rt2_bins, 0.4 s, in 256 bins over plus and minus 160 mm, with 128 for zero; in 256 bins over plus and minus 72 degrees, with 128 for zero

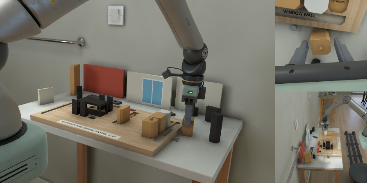R 584 -240 54, 0 0 -100, 97 23 0, 54. Base. Camera -236 -490 360, 85 46 -25, 49 -87 5

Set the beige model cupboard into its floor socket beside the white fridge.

0 128 128 127 128 128 128 194 128 128 128
